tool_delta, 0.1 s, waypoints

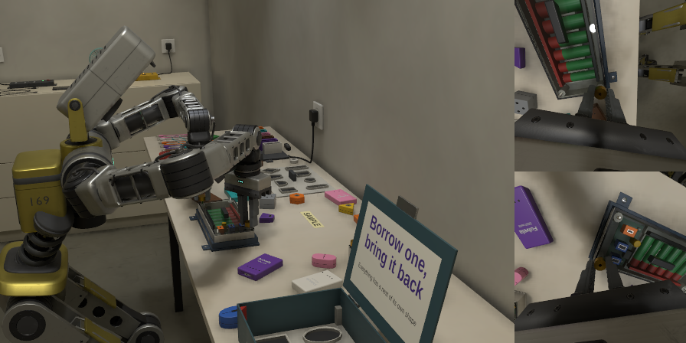R -35 569 1396, 0 100 0, -76 0 65, 20. L -164 567 1577, 0 100 0, -99 0 13, 20. Base. Camera 1430, -1 30 95, 100 3 0

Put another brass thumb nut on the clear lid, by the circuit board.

R500500502500500501480 L500500507500500501480 B500500500
